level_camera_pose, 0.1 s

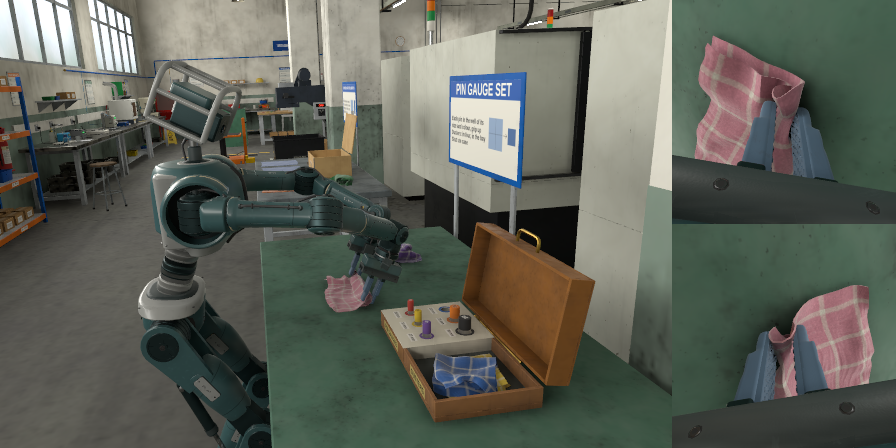R 66 605 1418, -40 92 -6, -90 -40 -16, 16. L 36 603 1628, -40 92 -5, 91 40 13, 15. Base. Camera 634, -1 26 97, 100 5 0
R516651604460592494410460484016 L509651657460592495591540513015 B500500500

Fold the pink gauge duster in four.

R518644605470595496406470484016 L510644657470595496594530514015
